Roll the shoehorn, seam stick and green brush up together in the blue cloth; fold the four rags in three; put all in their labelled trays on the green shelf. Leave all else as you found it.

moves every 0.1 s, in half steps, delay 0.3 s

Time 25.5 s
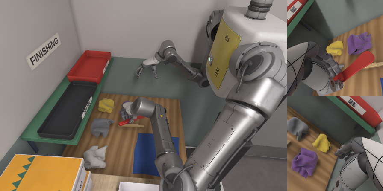C541 R514651473500600500400500508104t509490633i525612635m507613635r489613631e610650475 L489668398485599498547506412015t516467635i525435636m507435636r489440632e535617293

hold
hold
hold
L506500502
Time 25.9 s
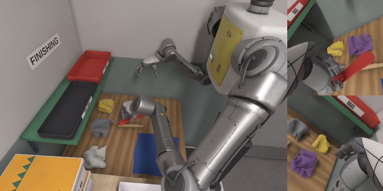C541 R515649473500600500400500508104t509490633i525612635m507613635r489613631e611647475 L489666398485599498547506412015t516467635i525435636m507435636r489440632e536615293

L511506506500496500500
L517512511500492500500e526534518
L524520514500486500500e546552529
L533526513499482502500e564564535
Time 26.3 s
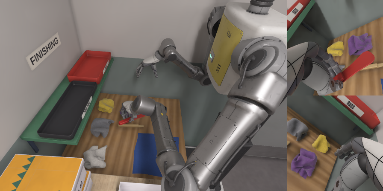C541 R514649473500600500400500508104t509490633i525612635m507613635r489613631e611647475 L489666398485599498547506412015t516467635i525435636m507435636r489440632e536615293

L538530510499476502500e580572540
L542532502500472500500e598574544
L545536492500468500500e617570546
L548540482499464502500e634564550
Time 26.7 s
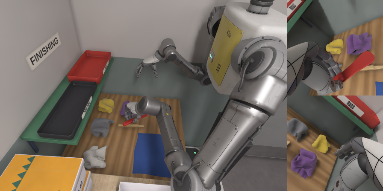C541 R514649473500600500400500508104t509490633i525612635m507613635r489613631e611646475 L495671400485599497557506418015t516467635i525435636m507435636r489440632e544624298

L550542468499460502500e647554552
L553544458499460502500e657542553
L558544449499460502500e660526552
L563546443497462500500e662510554
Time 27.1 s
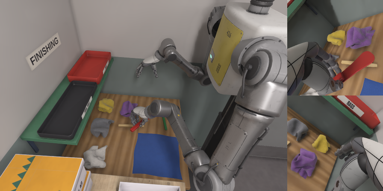C541 R514649473500600500400500508104t509490633i525612635m507613635r489613631e611647475 L504679398487599494575506434015t516467635i525435636m507435636r489440632e568638307

L567544438497464500500e656496551
L570542438499466502500e648482551
L572538437499468502500e638472548
L571534439497470500500e623466544
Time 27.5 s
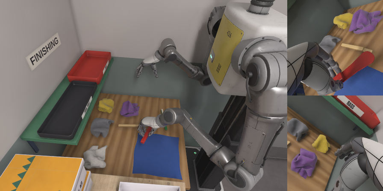C541 R514649473500600500400500508104t509490633i525612635m507613635r489613631e611647475 L516688387490599490590505457015t516467635i525435636m507435636r489440632e600644318

L570530443497474500500e607462539
L564524451499480502500e591462533
L555520459499484502500e573466527
L543514468499488502500e554472522
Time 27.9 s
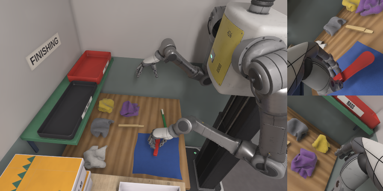C541 R514649473500600500400500508104t509490633i525612635m507613635r489613631e611647475 L528695376492599489597505476015t516467635i525435636m507435636r489440632e628639327

L530508478500492500500e533480516
L514504488
L505502497498498499500
L501500498
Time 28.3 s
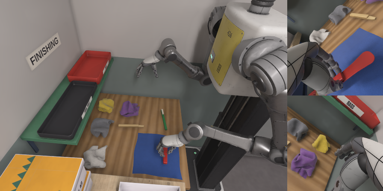C541 R515649473500600500400500508104t509490633i525612635m507613635r489613631e610647475 L541700367493599487599505488015t516467635i525435636m507435636r489440632e644632332

hold
hold
hold
hold
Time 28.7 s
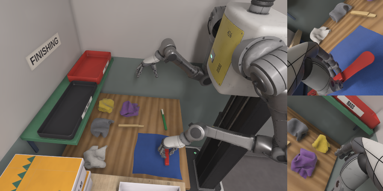C541 R515649473500600500400500508104t509490633i525612635m507613635r489613631e611647475 L542700366494599487599505490015t516467635i525435636m507435636r489440632e646631334

L500500500
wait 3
L500520500e488506483
L500538500e478510470
L501542498e473512463
L501534498e474510465
L501524498e483506476
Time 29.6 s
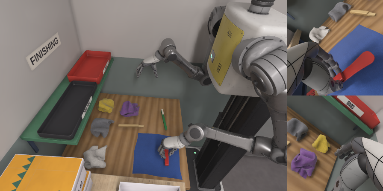C541 R515649473500600500400500508104t509490633i525612635m507613635r489613631e611647475 L542703366494599486599505490015t516467635i525435636m507435636r489440632e645632333

L500516500
L502512501
L502508501
L501502498
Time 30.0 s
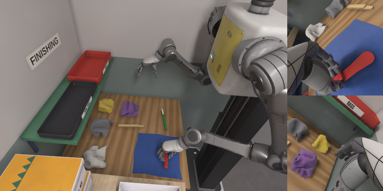C541 R514649473500600500400500508104t509490633i525612635m507613635r489613631e610647475 L542709366494599486599505490015t516467635i525435636m507435636r489440632e640634326

hold
hold
hold
Lt501493498i499504498m500503499r500501499
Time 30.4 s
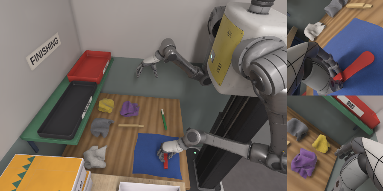C541 R515649473500600500400500508104t509490633i525612635m507613635r489613631e611647475 L542711366494599487599505490015t516467635i525435636m507435636r489440632e639634327

Lt500501500i500501500m500501500r500500501
Li500499500m500499500r500499500
Li500499500m500499500
Lt500500499i500498500m500498500r500498500
Lt500501500r500498500
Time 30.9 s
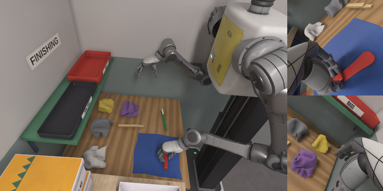C541 R515649473500600500400500508104t509490633i525612635m507613635r489613631e611647475 L542711366494599487599505490017t515468635i525435636m507435636r489440632e640634327

Lt499504500i500495500m500495500r500495500
Lt499506500i500492500m500493500r500490499
Lt499504500m500493500r500487499
Li500496499r500491500
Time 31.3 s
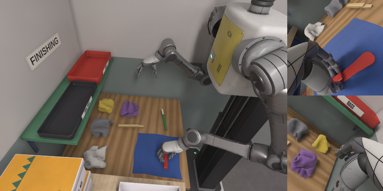C541 R515649473500600500400500508104t509490633i525612635m507613635r489613631e611647475 L542711366494599487599505490020t515469634i525433636m507433636r489438632e640634327

hold
Lt500499500r500499500
Lm499500499
hold
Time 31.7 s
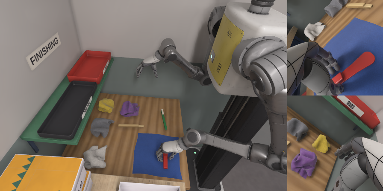C541 R514649473500600500400500508104t509490633i525612635m507613635r489613631e611647475 L542711366494599487599505490033t514474635i525425636m507425636r489425631e640634327

L500492500
L499482502
L496468502
L495452503
L495452503
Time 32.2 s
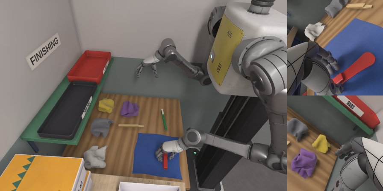C541 R514649473500600500400500508104t509490633i525612635m507613635r489613631e611647475 L541710366494599487599505490032t515473635i525425635m506425635r489425631e640634326

Li500501500
L500494500
hold
hold
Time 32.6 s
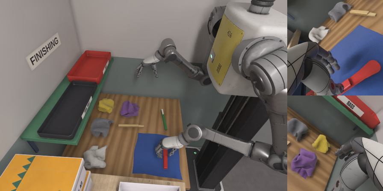C541 R514649473500600500400500508104t509490633i525612635m507613635r489613631e611647475 L540702367494599487599505490032t515473635i525425635m506425635r489425631e640633326

L475492529503512500500
L449486559504522498500
L436484572504526495500e408542494
L437486570505526494500
L441488565507528495500
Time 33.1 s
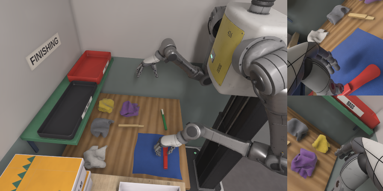C541 R515648473500600500400500508104t509490633i525612635m507613635r489613631e610647475 L537701371493599488599505484032t515473635i525426635m506425635r489425631e638634326

L445488563507528495500
L449488559507526495500
L450490557507526495500
L453492552507528495500
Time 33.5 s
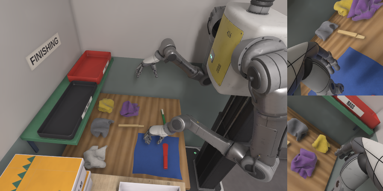C541 R514649473500600500400500508104t509490633i525612635m507613635r489613631e610647475 L524698385495600492594502466032t515473635i525426635m506425635r489425631e619642325

L457494548507528495500
L459494542507526495500
L463496537507526495500
L467498535504530498500
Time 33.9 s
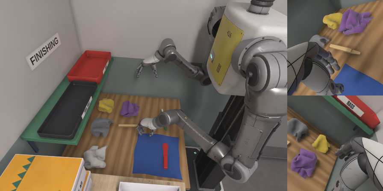C541 R514649473500600500400500508104t509490633i525612635m507613635r489613631e610647475 L514697398498600496585500448032t515473635i525426635m506425635r489425631e600646325

L468500534503532500500
L470502532503532500500
L470504532503534500500
L471506530503534500500
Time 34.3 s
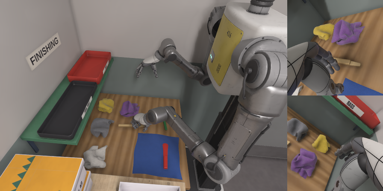C541 R514649473500600500400500508104t509490633i525612635m507613635r489613631e611647475 L507696405500600499575499433032t515473635i525426635m506425635r489425631e583646324

L473506527503534500500
L475508526503534500500
L476510524503534500500
L478512521502534501500
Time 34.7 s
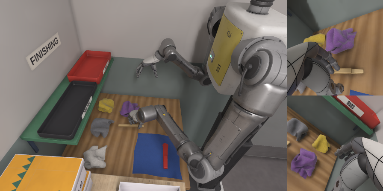C541 R514649473500600500400500508104t509490633i525612635m507613635r489613631e611647475 L500698412500600500556500417032t515473635i525426635m506425635r489425631e566643322

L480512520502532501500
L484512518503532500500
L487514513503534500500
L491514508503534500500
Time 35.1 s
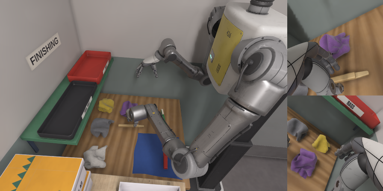C541 R514649473500600500400500508104t509490633i525612635m507613635r489613631e611647475 L494700418499600500531500405032t515473635i525426635m506425635r489425631e550637322

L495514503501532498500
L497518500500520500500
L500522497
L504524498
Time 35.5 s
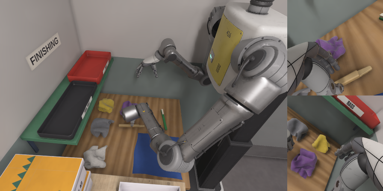C541 R514649473500600500400500508104t509490633i525612635m507613635r489613631e611647475 L491704421500600502507502400032t515473635i525426635m506425635r489425631e536630324

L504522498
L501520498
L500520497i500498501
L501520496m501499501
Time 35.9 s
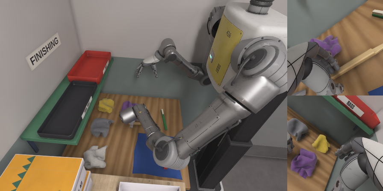C541 R514649473500600500400500508104t509490633i525612635m507613635r489613631e611647475 L491708421500600501501501400032t515473635i525426635m506425635r489425631e533628326

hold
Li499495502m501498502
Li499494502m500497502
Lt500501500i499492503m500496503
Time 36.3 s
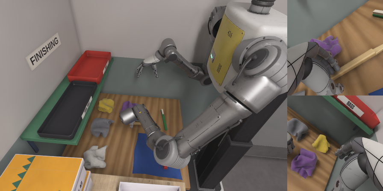C541 R515649473500600500400500508104t509490633i525612635m507613635r489613631e611647475 L491709422500600503501503400029t515473635i525429634m506427634r489425631e532628327

L502506494
L502492494i499491503m500495503
L503486500i500492502e495494493
L506482502i500496500m500497500
L510484503500500500500i501503499m500501499
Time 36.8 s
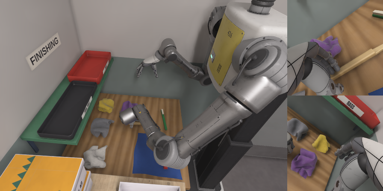C541 R515649473500600500400500508104t509490633i525612635m507613635r489613631e611647475 L491708422500600503501503400031t514474635i524427635m506426635r489425631e532628326

L518492504500502500500i501505498m500502498
L523498506500504500500
L531500509m500501499
L538500510500504500500
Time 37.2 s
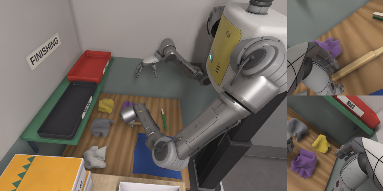C541 R514649473500600500400500508104t509490633i525612635m507613635r489613631e611647475 L492706422500600502501502400037t514474635i524420637m506422637r489425631e532628325

L545500510
L551500512500504500500
L553498514
L534498509
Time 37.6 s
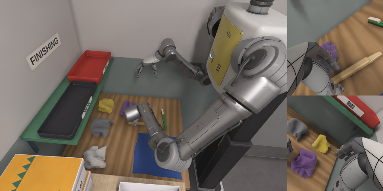C541 R514649473500600500400500508104t509490633i525612635m507613635r489613631e611647475 L498706424500600502499502400033t514474635i525425635m506424635r489425631e534629324

L513500503
hold
hold
L501508498
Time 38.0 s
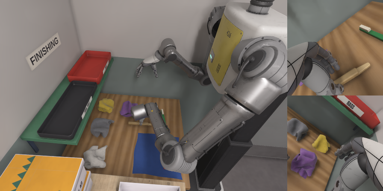C541 R515649473500600500400500508104t509490633i525612635m507613635r489613631e611647475 L507706426500600502497502400033t514474635i525425635m506424635r489425631e539632324

L503516500
L503518500
L503514500
L501512498
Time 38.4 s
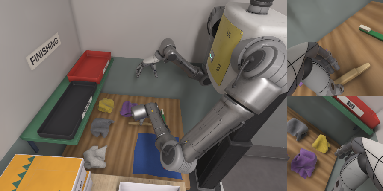C541 R514649473500600500400500508104t509490633i525612635m507613635r489613631e611647475 L507707426500600502497502400033t514474635i525425635m506424635r489425631e539632324

L501510498
L501506498
L503504500
hold
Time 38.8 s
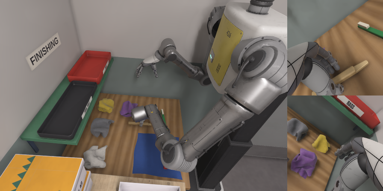C541 R514649473500600500400500508104t509490633i525612635m507613635r489613631e611647475 L507710426500600502497502400033t514474635i525425635m506424635r489425631e540633326

L501500498
Lt501497499i500501500m500501500r500502500
Lt501494499i500504500m500504500r500505500
Lt501495500m500504500
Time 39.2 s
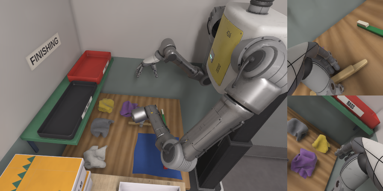C541 R514649473500600500400500508104t509490633i525612635m507613635r489613631e611647475 L507711426500600502497502400033t514474635i525425635m506424635r489425631e540633326

Li500504500m500504500r500505500
Lt500497500i500504500m500504500r500505500
Lt501496500i500504500m500504500r500505500
Lt501496500i500504500m500505500r500505500
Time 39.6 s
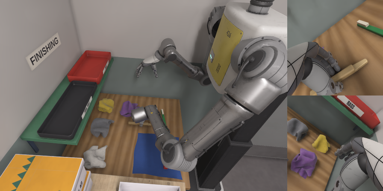C541 R514649473500600500400500508104t509490633i525612635m507613635r489613631e611647475 L507711426500600502497502400025t515469634i525428635m506428635r489429631e540633326

Lt501496500i500504500m500505500r500505500
Lt500501500i500504500m500505500r500500499
Lt500499500i499500500m501500500r500501500
Lt501493498i499501499m500500499r500501500
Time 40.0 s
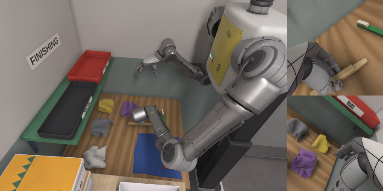C541 R514649473500600500400500508104t509490633i525612635m507613635r489613631e611647475 L507711426500600502497502400017t516466634i525433635m506433635r489434632e540633326

Lt501488497i499503499m500500499r500501500
Lt501487496i499506498m499503499r500502499
Lt501489497r500503499
Lt501490497r500502499
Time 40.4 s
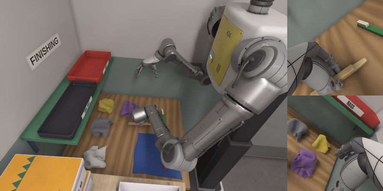C541 R514649473500600500400500508104t509490633i525612635m507613635r489613631e611647475 L507711426500600502497502400015t516465634i525434635m507434635r489436632e540633326

Lt501490497
Lt501490497
Lt500489497
Lt500489497
Lt500490497
Lt500489497i500506498
Lt500489497
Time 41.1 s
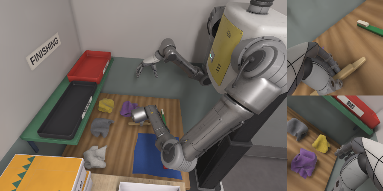C541 R514649473500600500400500508104t509490633i525612635m507613635r489613631e611647475 L507711426500600502497502400014t516464634i524434635m506435635r489436631e540633326

Lt500489497
Lt500489497
Lt500489497
L503496500t500489497
L503486500t500489497
L501474498t500489497
L501468498t500489497
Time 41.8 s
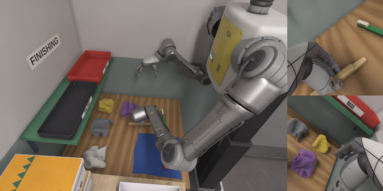C541 R514649473500600500400500508104t509490633i525612635m507613635r489613631e611647475 L507711426500600502497502400014t516464634i525434635m506435635r489436631e540633326

L502470497t500489497
L504472495500490500500t499489497
L506472489500480500500t499489497
L510470480500474500500t499489497
